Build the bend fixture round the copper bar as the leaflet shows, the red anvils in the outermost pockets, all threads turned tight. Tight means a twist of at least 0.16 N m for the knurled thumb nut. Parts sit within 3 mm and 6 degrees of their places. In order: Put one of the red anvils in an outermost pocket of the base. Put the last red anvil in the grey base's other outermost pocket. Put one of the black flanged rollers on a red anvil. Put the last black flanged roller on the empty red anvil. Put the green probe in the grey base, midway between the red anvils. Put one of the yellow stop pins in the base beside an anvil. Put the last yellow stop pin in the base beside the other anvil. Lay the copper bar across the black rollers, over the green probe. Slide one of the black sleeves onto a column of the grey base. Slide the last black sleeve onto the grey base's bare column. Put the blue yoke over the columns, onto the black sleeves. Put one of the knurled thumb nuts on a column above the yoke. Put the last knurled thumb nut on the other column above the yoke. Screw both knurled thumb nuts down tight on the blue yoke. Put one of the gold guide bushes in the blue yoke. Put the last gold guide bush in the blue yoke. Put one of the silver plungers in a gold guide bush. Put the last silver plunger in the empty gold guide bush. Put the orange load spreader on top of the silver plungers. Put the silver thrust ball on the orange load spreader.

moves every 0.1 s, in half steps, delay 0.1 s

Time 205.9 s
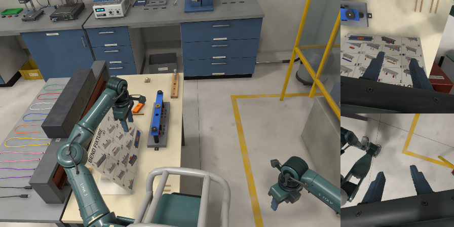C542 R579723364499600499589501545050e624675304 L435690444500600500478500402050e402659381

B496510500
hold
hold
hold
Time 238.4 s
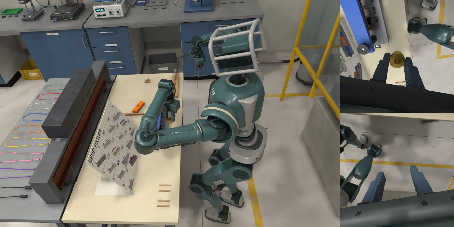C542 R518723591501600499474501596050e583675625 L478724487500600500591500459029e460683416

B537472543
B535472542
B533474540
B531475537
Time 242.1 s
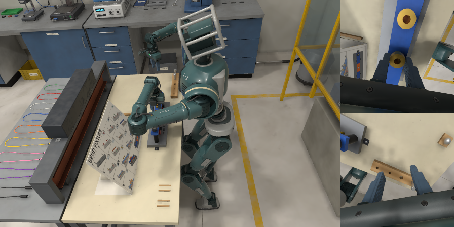C542 R455723611501600499442501582050e508675664 L459742521500600500600500493029e448690447

hold
hold
hold
L500504500
L500508500
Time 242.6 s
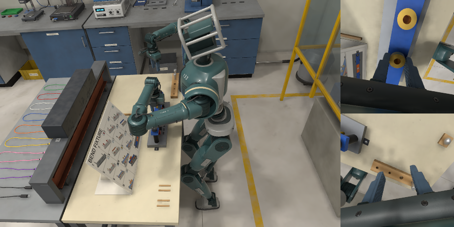C542 R455723611501600499442501582050e508675664 L459743521500600500600500493029e448691447

L500510500
L500510500
L500506500500502500500
hold
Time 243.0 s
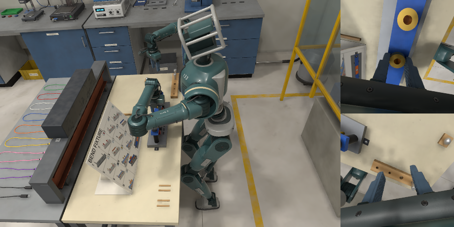C542 R455723611501600499442501582050e508675664 L459745521500600500600500492029e448692447

hold
R507506511500494500492 L500502500500500500515
R515512523500486500500
R528522541500478500500
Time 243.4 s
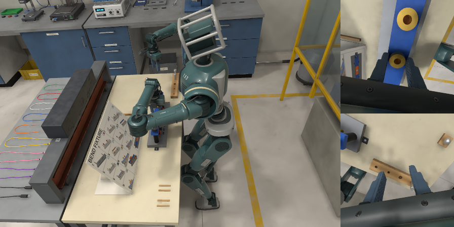C542 R457724614501600499438501579042e511677665 L459746521500600500600500492043e448692447

R538528555500470500500
R542532561499466502500
R543532564499464502500 L500498500
R543532564500464500500 L500488500
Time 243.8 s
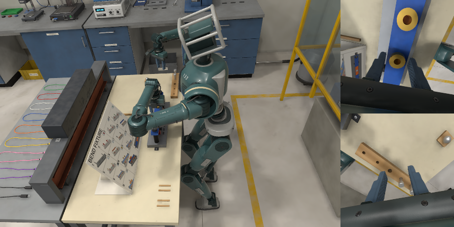C542 R466731627500600499421501561042e527691669 L459745521500600500600500492044e448692447

R541534563500464500500 L498474496500500500510
R541534563500464500500 L488466477500504500500
R541534563500464500500 L476464457500508500500e524476455
R541534563500462500500e574532481 L466464438500512500500
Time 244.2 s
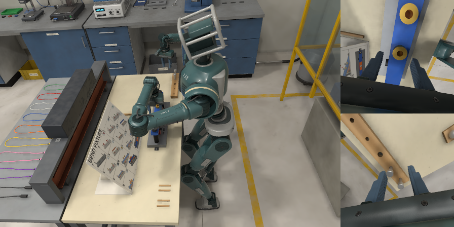C542 R475739641500600499407500538042e543704666 L456739516500600500599500489054e450688441

R541534563500464500500e572508479 L461466425500516500500
R541536563502466501500e566496477 L456468419500518500500
R538538558502468501500e560498477 L456468419500516500500
R528536541500476500500 L456470419497516500500
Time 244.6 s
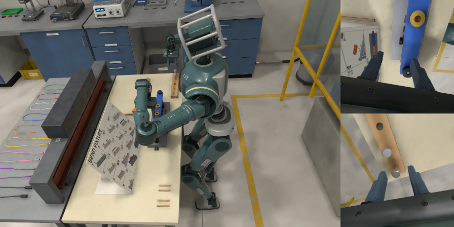C542 R484747655499600499401499513042e558705661 L447731499500600501597501477054e461686426

R514528524500486500500 L456470419497518500500
R505516509 L456470419500518500500
R502504501500498500500 L456470419500516500500
R500500500 L456476422500516500500
